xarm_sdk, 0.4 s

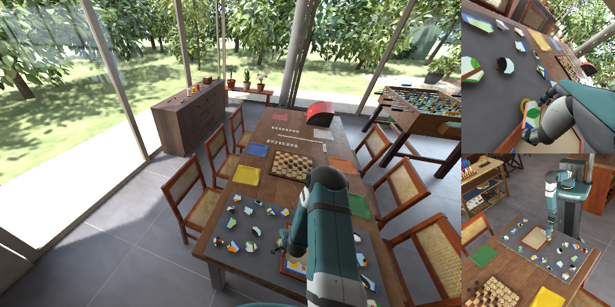R 466 -43 832, -4 -10 -99, 100 2 -4, 36, tips 15 12 124, 15 81 125, 6 45 62. Base. Camera 26 183 1744, 79 9 -61, 11 -99 0
arm.set_servo_cartesian([465.8, -42.9, 832.5, -177.7, 6.0, 91.3])
arm.set_gripper_position(320)
arm.move_thumb(14.6, 11.9, 124.2)
arm.move_index(14.7, 80.6, 125.4)
arm.move_middle(6.2, 45.5, 62.4)
base.move(0.0, 0.0, 0.0)

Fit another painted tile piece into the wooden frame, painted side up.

arm.set_servo_cartesian([408.5, -126.6, 832.3, -176.2, 7.1, 79.6])
arm.set_gripper_position(187)
arm.move_thumb(15.7, 22.8, 123.5)
arm.move_index(16.3, 69.9, 124.6)
arm.move_middle(6.3, 45.5, 62.3)
